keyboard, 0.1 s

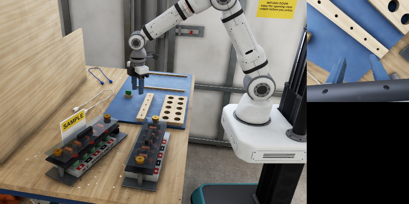R -58 540 1137, 0 100 -1, 55 -1 -83, 46. Camera 667, 1 47 88, 100 -2 0

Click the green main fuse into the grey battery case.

> a5 f1 w12 q4
